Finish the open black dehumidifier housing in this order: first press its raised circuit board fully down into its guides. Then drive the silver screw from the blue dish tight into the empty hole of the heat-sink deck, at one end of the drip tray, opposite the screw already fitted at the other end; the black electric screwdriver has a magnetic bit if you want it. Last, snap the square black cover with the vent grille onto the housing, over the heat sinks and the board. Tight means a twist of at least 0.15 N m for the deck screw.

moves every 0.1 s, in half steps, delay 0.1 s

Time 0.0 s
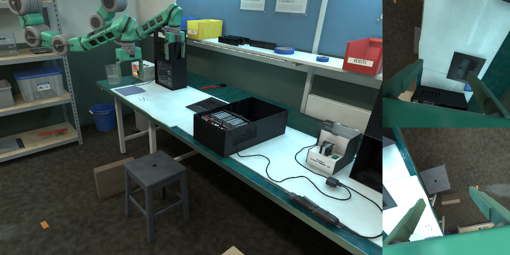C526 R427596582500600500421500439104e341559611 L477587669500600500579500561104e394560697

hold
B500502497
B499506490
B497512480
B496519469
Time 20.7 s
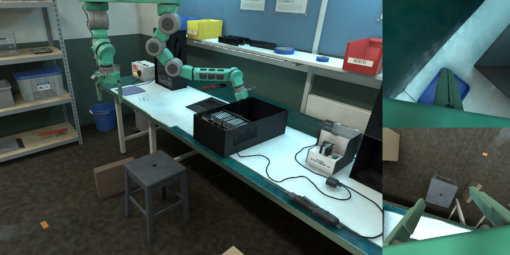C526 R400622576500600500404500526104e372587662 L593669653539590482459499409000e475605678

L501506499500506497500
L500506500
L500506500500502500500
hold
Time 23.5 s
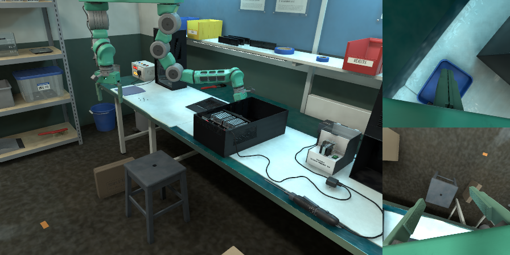C526 R400622576500600500404500526104e372587662 L588671654530594485454500411000e476611678

L494504505505500509500
L494504505502500509500
L494504505502500509500
L494504505504500507500
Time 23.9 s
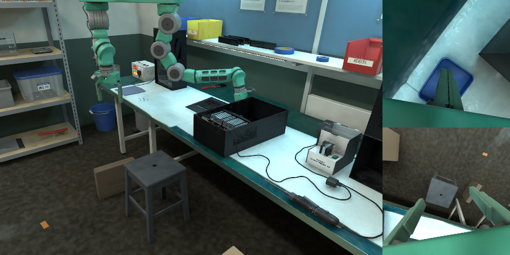C526 R400622576500600500404500526104e372587662 L587671655524596488454500411000e478611678

Le510526499
hold
hold
hold
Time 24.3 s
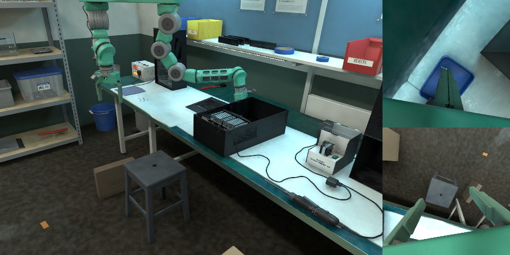C526 R400622576500600500404500526104e372587662 L586671655521597490454500411000e479610677

hold
L499498501
L500494500500496500500
L503488500500490494500
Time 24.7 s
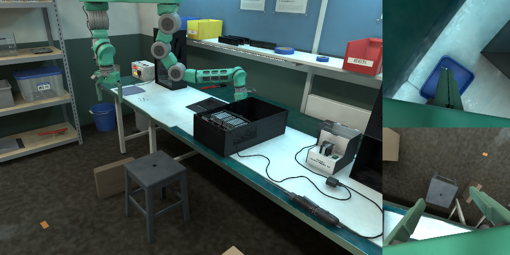C526 R400622576500600500404500526104e372587662 L586671655521597490454500411000e479610677

L506486500500484489522
L506486503502478485500
L506488503501472483500
L510490502498468480500
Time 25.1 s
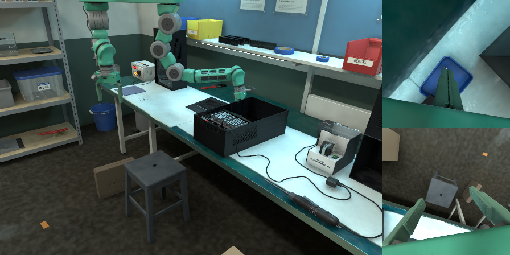C526 R400622576500600500404500526104e372587662 L587669656527596492463503407000e476611678

L511494500495466480500
L511496500495464480500
L513496502496464481500
L511496503496464481500
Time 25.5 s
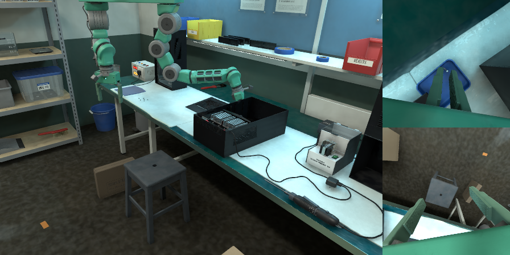C526 R400622576500600500404500526104e372587662 L589667656540591498485504401019e471612679

L510496505495464480500
L508496503495466480500
L508498503498466480500
L507498505502466479500
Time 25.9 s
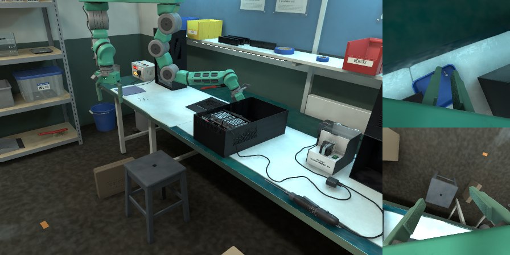C526 R400622576500600500404500526104e372587662 L590667657551586507510502400022e467613680

L504498504507466478500
L501500504509466478500
L501500504511468476500
L501498507511468476500
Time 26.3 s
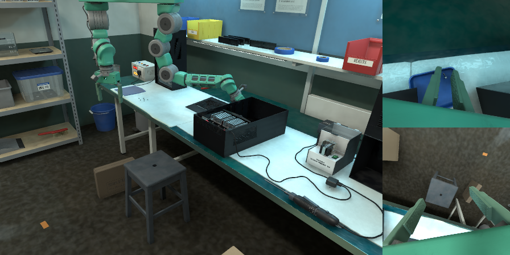C526 R400622576500600500404500526104e372587662 L591666657560577522532502405022e466614680

L498498507511468476500
L498498507511468479500
L498498504511470479500
L500498503508476482500
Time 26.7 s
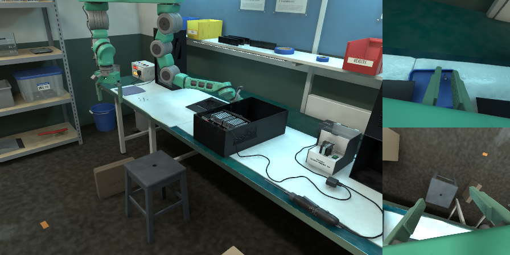C526 R400622576500600500404500526104e372587662 L591666659564565540552502414022e469615679

L499500501505482487500
L497500503503490494500
hold
hold
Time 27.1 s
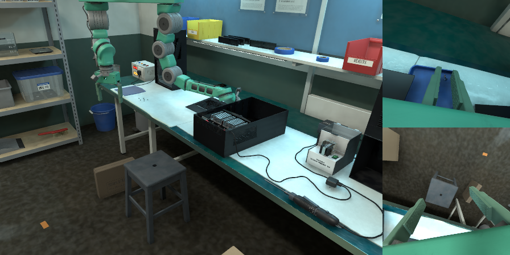C526 R400622576500600500404500526104e372587662 L591666659564558551563500422022e472615677

L500502500500500500500
hold
hold
L500502500500500500497
L500506500
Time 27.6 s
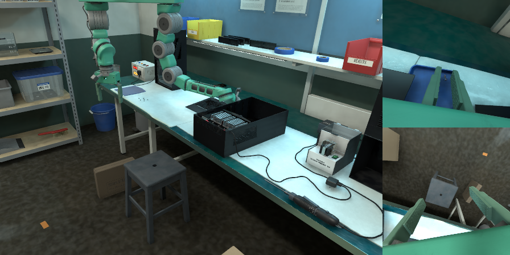C526 R400622576500600500404500526104e372587662 L591666659564557551563500422022e472615677

L500510500
L500510500
L500508500
L500506500
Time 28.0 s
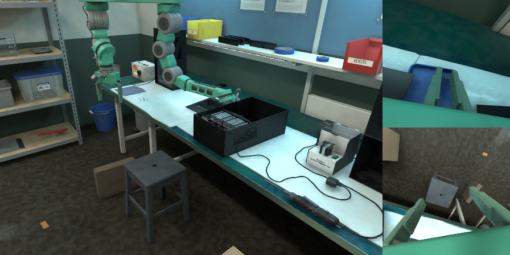C526 R400622576500600500404500526104e372587662 L591667659564557551563500422019e472615677

L500504500
hold
hold
L500500500500500500481
hold
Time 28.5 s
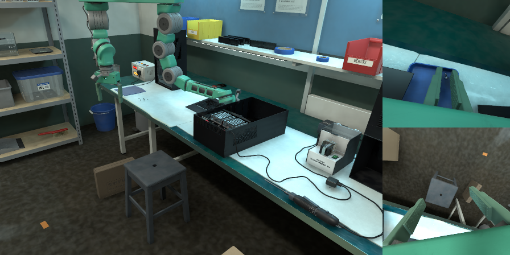C526 R400622576500600500404500526104e372587662 L591668659564557551563500422019e472615677

hold
hold
hold
hold
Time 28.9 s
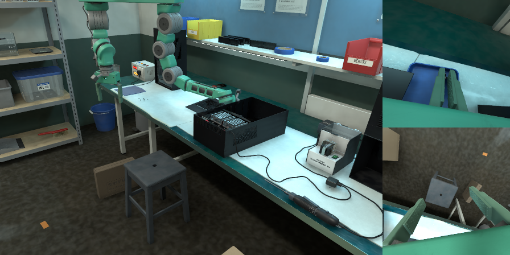C526 R400622576500600500404500526104e372587662 L591668659564557551563500422008e472615677

hold
hold
hold
hold
L499486501
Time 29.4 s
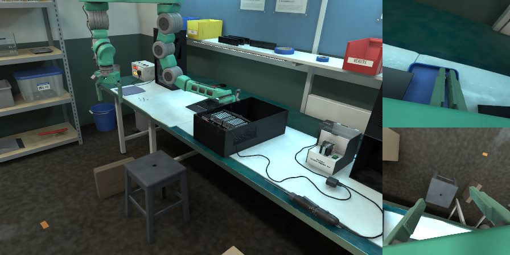C526 R400622576500600500404500526104e372587662 L591668659564557551563500422008e472615677

L497472503497498500500
L497462503492492500500
L496460501484486501500
L494456503477478502500
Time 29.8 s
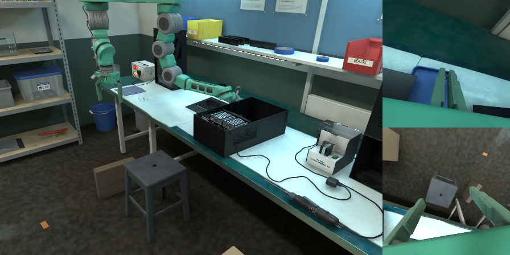C526 R400622576500600500404500526104e372587662 L590663660562559551565497424008e472615678

L493452501473474503500
L493448501472472505500
L493448501472472505500
L493448501472472505500
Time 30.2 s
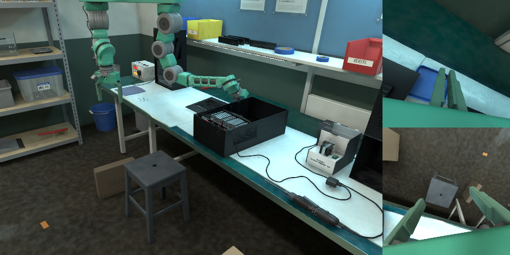C526 R400622576500600500404500526104e372587662 L589654660553569549577486438008e474614677

L493448501470472503500
L494446500472472502500
L493446498472472502500
L492448497472472505500
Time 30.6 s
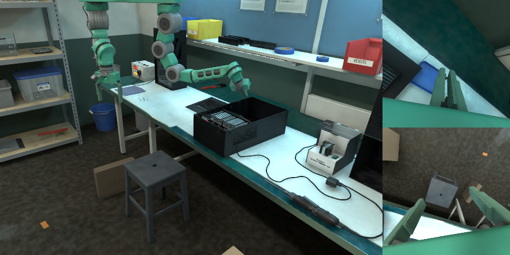C526 R400622576500600500404500526104e372587662 L588644660543579544587477457008e477612675

L492450494472472505500
L494456479472472505500
L493464457470472503500
L491476429470472503500
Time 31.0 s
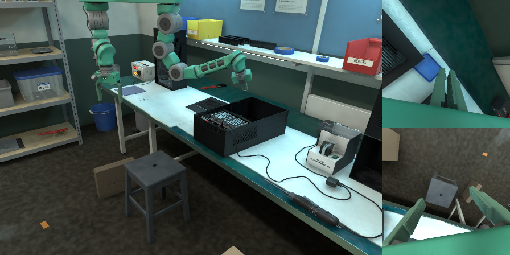C526 R400622576500600500404500526104e372587662 L586634657533588534594473478008e483609673

L491488405470472503500
L493496387473474503500
L493502378473474503500
L492502377473476503500
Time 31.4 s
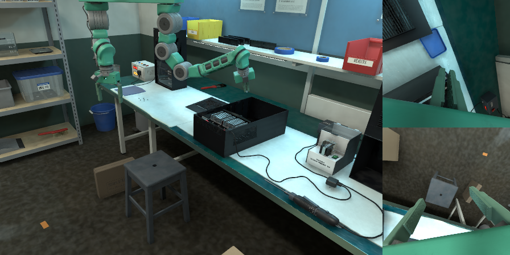C526 R400622576500600500404500526104e372587662 L585632639526594523596473501008e490607668

L492502377470476503500
L492500377472476502500
L493502378472474502500
L494502375472474502500
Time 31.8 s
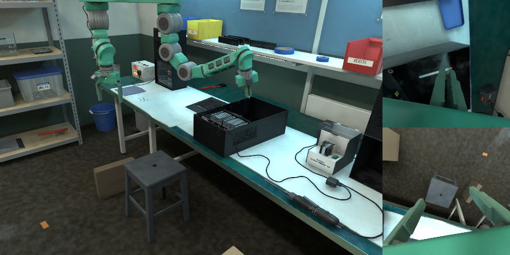C526 R400622576500600500404500526104e372587662 L583632615522597509595477522008e496605661

L495500377472474502500
L494500375472476502500
L495500374470476503500
L496500375470474503500
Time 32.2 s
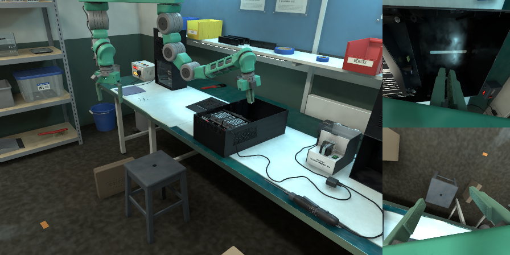C526 R400622576500600499404500526104e372587662 L582632591520598495589484542008e501603652

L498498377472474502500
L496502378473476500500
L496508387473478500500
L501526409479482501500
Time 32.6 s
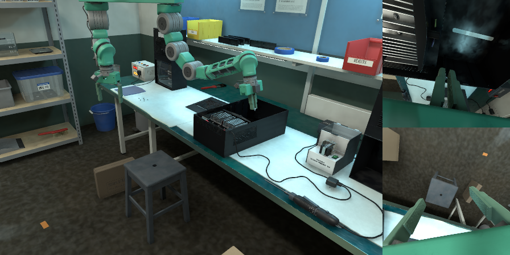C526 R400622576500600499404500526104e372587662 L581632567520596481581495558008e505600644

L505542438486490499500
L506552465
L505550479
L503534492
